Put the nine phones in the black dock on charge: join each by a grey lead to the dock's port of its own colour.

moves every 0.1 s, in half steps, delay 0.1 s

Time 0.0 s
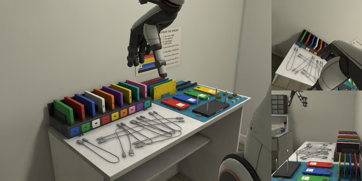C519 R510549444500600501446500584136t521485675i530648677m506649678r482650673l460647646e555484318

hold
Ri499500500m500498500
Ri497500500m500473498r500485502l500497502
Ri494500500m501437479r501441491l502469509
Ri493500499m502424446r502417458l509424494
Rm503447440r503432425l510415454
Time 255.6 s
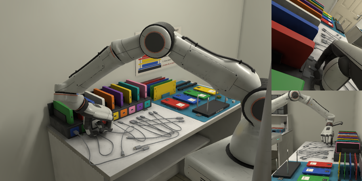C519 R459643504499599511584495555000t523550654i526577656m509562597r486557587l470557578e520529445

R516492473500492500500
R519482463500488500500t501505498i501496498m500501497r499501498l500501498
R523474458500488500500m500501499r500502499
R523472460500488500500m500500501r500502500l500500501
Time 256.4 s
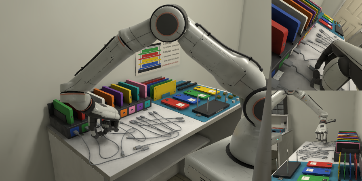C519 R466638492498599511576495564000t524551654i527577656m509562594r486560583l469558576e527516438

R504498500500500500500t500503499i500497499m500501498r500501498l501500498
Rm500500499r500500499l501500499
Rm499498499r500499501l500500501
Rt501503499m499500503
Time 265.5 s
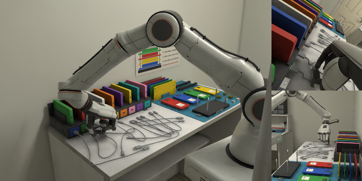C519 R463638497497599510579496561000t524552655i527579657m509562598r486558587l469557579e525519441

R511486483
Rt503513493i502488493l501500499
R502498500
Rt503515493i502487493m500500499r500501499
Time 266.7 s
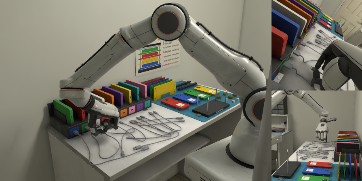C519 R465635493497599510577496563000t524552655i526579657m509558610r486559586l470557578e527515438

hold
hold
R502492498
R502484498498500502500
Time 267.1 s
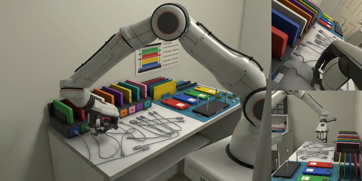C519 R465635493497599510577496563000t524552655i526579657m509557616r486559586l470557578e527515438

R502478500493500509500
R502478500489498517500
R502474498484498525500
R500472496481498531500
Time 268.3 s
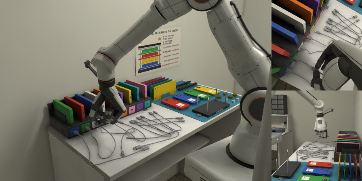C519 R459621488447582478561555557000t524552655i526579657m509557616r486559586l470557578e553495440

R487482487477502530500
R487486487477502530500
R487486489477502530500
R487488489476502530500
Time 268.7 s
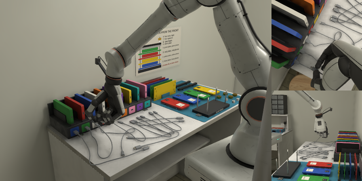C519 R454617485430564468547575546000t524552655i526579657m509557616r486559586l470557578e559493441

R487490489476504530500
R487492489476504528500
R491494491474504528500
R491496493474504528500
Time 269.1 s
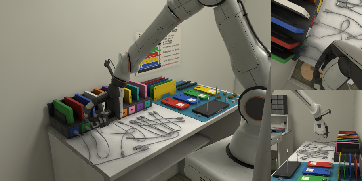C519 R450614482417541462531590530000t524552655i526579657m509557616r486559586l470557578e560493445

R492500495476506528500
R494500496476506530500
R496500498480506526500
R500500500486506519500
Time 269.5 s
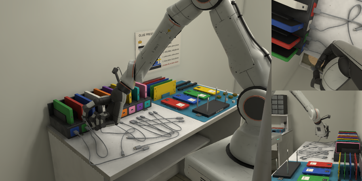C519 R447613481410516460512599512000t524552655i526579657m509557616r486559586l470557578e558496450

hold
R502498500498500504500
hold
hold
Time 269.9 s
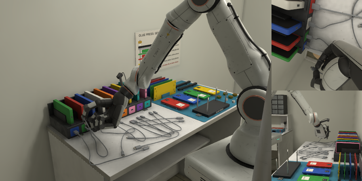C519 R447612481408506462504600505000t524552655i526579657m509557616r486559586l470557578e557498453

Rm499495503
Rm499502509
Rm499503510
Rm500504510
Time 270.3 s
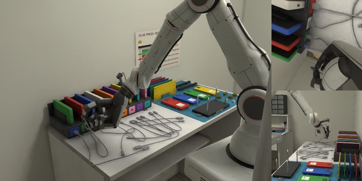C519 R447612481408506462504600505000t524552655i526579657m508554620r486559586l470557578e557498453

Rm500502508
Rm500501507
Rm499500507
Rm499500506
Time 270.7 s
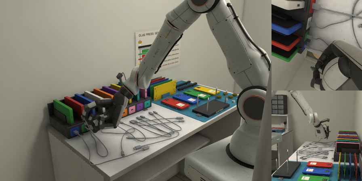C519 R447612481408506462504600505000t524552655i526579657m508558631r486559586l470557578e557498453

hold
hold
Rm500503508
Rm499510512
Rm499510512
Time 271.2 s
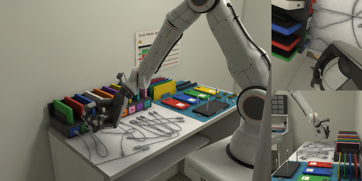C519 R447612481408506462504600505000t524552655i526579657m508558639r486559586l470557578e557498453

Rm499508510
Rm499504507
Rm500503506
Rm500503506
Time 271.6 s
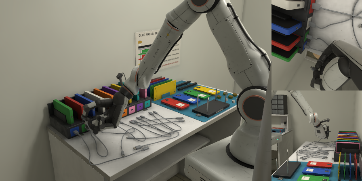C519 R447612481408506462504600505000t524552655i526579657m507568652r486559586l470557578e557498453

hold
hold
Rm500503506
hold
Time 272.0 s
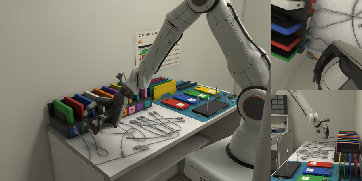C519 R447612481408506462504600505000t525556655i527572652m507570658r486559586l470557578e557498453

Rm500503506
Rm500504505
Rm500504505
Rm500504505
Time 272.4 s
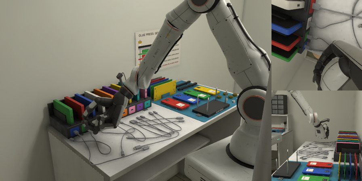C519 R447612481408506462504600505000t525556655i527572652m506574666r486559586l470557578e557498453

Rm500503505
Rm500504505
Rm500504505
Rm500504505
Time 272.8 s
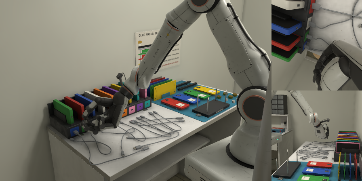C519 R447612481408506462504600505000t525556655i527572652m506580673r486559586l470557578e557498453

Rm500503503
hold
hold
hold
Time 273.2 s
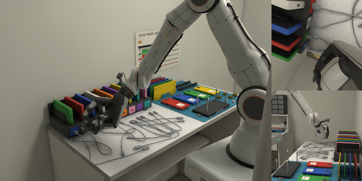C519 R447612481408506462504600505000t525556655i527572652m505584678r486559586l470557578e557498453

hold
hold
hold
hold
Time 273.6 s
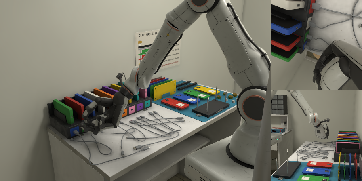C519 R447612481408506462504600505000t525556655i527572652m505584678r486559586l470557578e557498453

hold
R504494496504494494500t498489508i498515504m502478471r500498508l500498507
R506492495511486487500t498477507i498516505m503477431
R511490493520480478500t499477498i498514504m502485435
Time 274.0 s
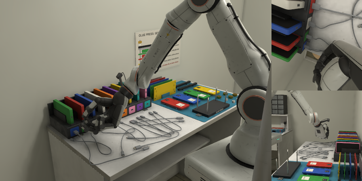C519 R447612481408508460506600506000t524555656i527574653m506577670r486558588l470557579e557498453

R513494493524476472500t500485493
R513498493528474470500t501499495m500502492
R512504495529476468500t501509499
R512510495531478466500t501507500
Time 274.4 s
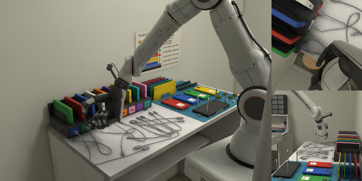C519 R450613479420532450522594525020t523533655i525588657m508562606r486557594l469555585e558495449

R512514495531480466500t501507500
R510518495533482469500t500504500
R510520495533482469500t500504500
R510524495533484467500t500500499i500499499
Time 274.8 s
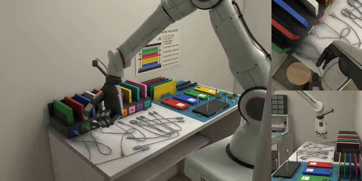C519 R453617479438560449537579549011t524543655i525588657m508562606r486557594l469555585e556495444

R510526497535486467500t500503498i500495498m500500497r500501498l501500498
R510526497537486469500t500500499i500499500m500499500r500501500l501500500
R510526497537486469500t500504499i500497499m500500498r500500498l501500498
R508522497538488471500t500501501i499503501m500500502r500500501l500500501
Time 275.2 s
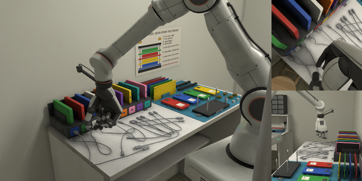C519 R456624479461584462546554571007t524545653i525585656m509562604r486557593l470555584e549497440

R506520496540490473500
R504520496542490475500t500499501
R504522496542492477500i500501500
R502522494538494481500
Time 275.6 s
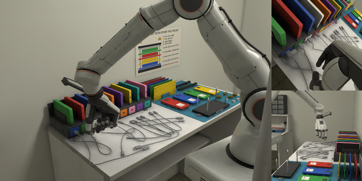C519 R459630480482597485547522585007t524546654i525588657m509562606r486557593l470555584e541502435

R502522494529494486500
R502516496517496493500
hold
hold
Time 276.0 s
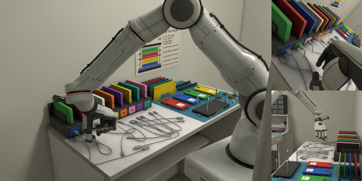C519 R459634480492600505545499589008t524546655i525588656m509562606r486557593l470555585e534507430

hold
hold
hold
R486506505500494500500
R467516509500488500500
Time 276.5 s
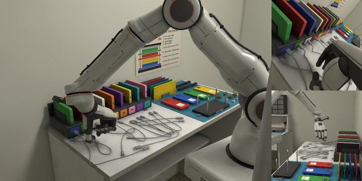C519 R459634480492599506544499590008t524546655i525588656m509562606r486557593l470555585e534507430

R467522509500488498500
R479520506500492500500
R492518503500496502500
R500516500
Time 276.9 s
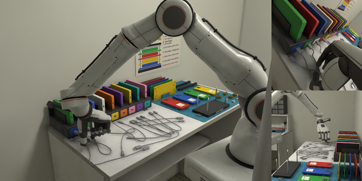C519 R453639482492600505537498593008t524546655i525588656m509562606r486557593l470555585e529511432

R502510500
R502506500
hold
R502500498
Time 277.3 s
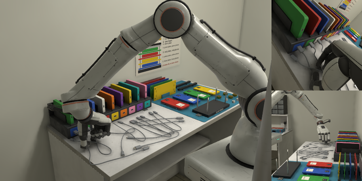C519 R452642482492600505537498593008t524546654i525588656m509562606r486557593l470555585e528513432

hold
hold
Rt500503500i500497500
Rt500505500i500495500
hold
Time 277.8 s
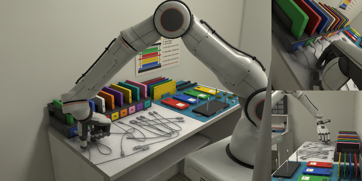C519 R452642482492600505537498593006t524547654i525587657m509562606r486557593l470555585e528513432

Rt500503500i501495500
Rt500502500i501495500
Rt500502500i501495500
Rt500503500i500495500
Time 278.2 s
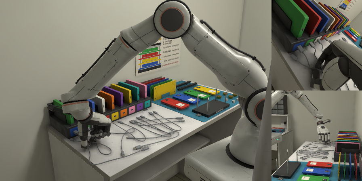C519 R452642482492600505537498593000t524551655i526581657m509561605r486557593l470555585e528513432

Rt500504500i500495500
Rt500504500i500495500
Rt500504500i501494499
Rt500505500i501494499
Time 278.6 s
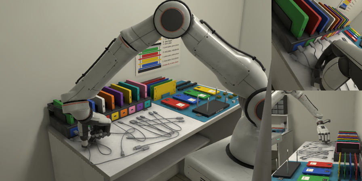C519 R452642482492600505537498593000t524555655i526577658m509561605r486557593l470555585e528513432

Rt500505499i501494498
Rt500506497i501493496m500500499
Rt502517490i503483489m500500496r500500497l500501497
Rt504526483i506474481m500500495r500500496l501501496
Rt504528482i506473480m500500495r500500496
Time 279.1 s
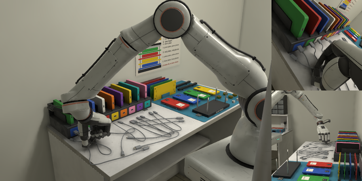C519 R452642482492600505537498593000t525557655i527573657m509561604r486557593l470556584e528513432

Rm500500495r500500496l501501496
Rm500500496r500500496
Rm500500496r500501496l501501497
Rm500500496r500501496l500501497
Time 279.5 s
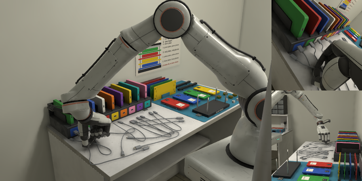C519 R452642482492600505537498593000t525558654i527572656m509562597r486557587l470557579e528513432

R504500500m500500496r499501496l500501497
Rm500500496r499501496l500501497
Rm500501497r499501497l500501497
Rm500501497r500502497
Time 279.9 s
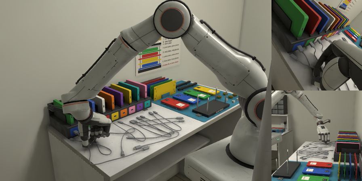C519 R453642482492600505537498593000t525558654i527572656m509562592r486558582l469559575e528513432

Rm500502498
Rr500502499l500500499
hold
hold
R504488496502500502500
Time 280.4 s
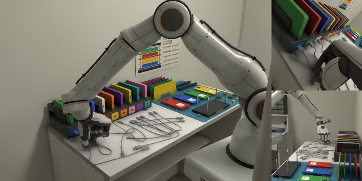C519 R453642482492600505537498593000t525558654i527572656m509564589r486561580l469559572e528513432

R508476495504500506500
R519462489503506508500
R529454488503514508500
R537456489503520508500
